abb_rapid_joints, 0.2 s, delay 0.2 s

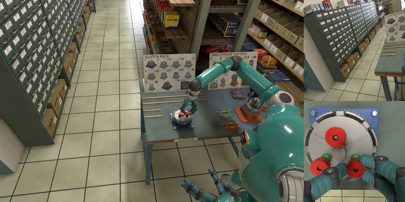R joints 105 61 -94 98 103 -75 -156, 488 -189 107, 1 0 -100, -85 -52 -1, 14, tips 0 -17 144, 12 15 146, -12 15 146. L joints -6 52 53 137 -76 53 -124, 361 335 337, 81 -58 -7, -56 -75 -36, 126, tips 0 75 145, 12 -74 147, -12 -74 147. Torso joints 477. Base. Camera 445 679 1011, 23 -68 -70, -93 -36 4
T_ROB_R: MoveAbsJ [104.6,61.0,-93.7,97.6,102.6,-75.2,-156.0], vmax, fine, tool0;
T_ROB_R: g_MoveTo 14.2;
T_ROB_R: Set_thumb [0.0,-16.5,144.4];
T_ROB_R: Set_index [11.5,14.8,145.8];
T_ROB_R: Set_middle [-11.5,14.8,145.7];
T_ROB_L: MoveAbsJ [-6.3,51.9,53.1,137.4,-76.4,53.2,-124.0], vmax, fine, tool0;
T_ROB_L: g_MoveTo 126.1;
T_ROB_L: Set_thumb [0.0,75.1,145.4];
T_ROB_L: Set_index [11.5,-74.1,146.5];
T_ROB_L: Set_middle [-11.5,-74.1,146.5];
Set_torso [477.1];
Set_base [0.0,0.0,0.0];

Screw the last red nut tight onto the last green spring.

T_ROB_R: MoveAbsJ [107.0,61.3,-97.3,97.7,104.4,-73.0,-106.5], vmax, fine, tool0;
T_ROB_R: g_MoveTo 0.0;
T_ROB_R: Set_thumb [0.0,-11.5,142.4];
T_ROB_R: Set_index [11.5,11.8,144.8];
T_ROB_R: Set_middle [-11.5,10.8,144.7];
Set_base [0.1,0.1,0.0];
